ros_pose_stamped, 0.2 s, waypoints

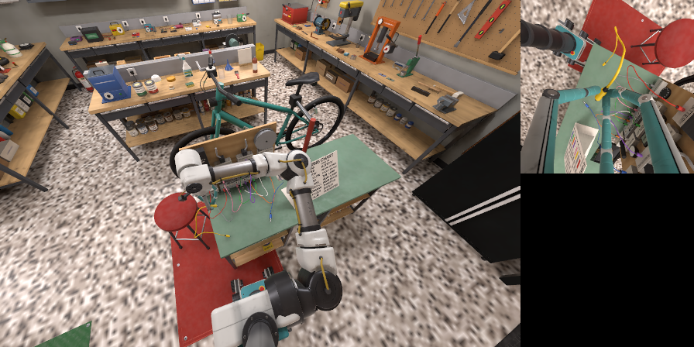R 426 87 441, 0 -2 -100, 100 4 0, 5, tips 0 -20 199, 3 1 201, -5 1 200. Base. Camera 11 -25 1166, 57 -17 -80, -30 -95 -1
pose: {position: {x: 0.4257, y: 0.0871, z: 0.4406}, orientation: {x: 0.694, y: 0.720, z: -0.005, w: 0.006}}
gripper: {position: 0.0054}
thumb: {thumb_x: 0.0000, thumb_y: -0.0196, thumb_z: 0.1986}
index: {index_x: 0.0026, index_y: 0.0010, index_z: 0.2009}
middle: {middle_x: -0.0050, middle_y: 0.0006, middle_z: 0.2004}
base: {forward: 0.0000, left: 0.0000, turn_left: 0.000}

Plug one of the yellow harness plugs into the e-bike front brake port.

pose: {position: {x: 0.4803, y: 0.0568, z: 0.4391}, orientation: {x: 0.509, y: 0.858, z: 0.041, w: 0.058}}
gripper: {position: 0.0216}
thumb: {thumb_x: 0.0000, thumb_y: -0.0046, thumb_z: 0.1936}
index: {index_x: -0.0214, index_y: -0.0130, index_z: 0.1879}
middle: {middle_x: 0.0201, middle_y: -0.0114, middle_z: 0.1884}
base: {forward: -0.0001, left: 0.0000, turn_left: 0.000}
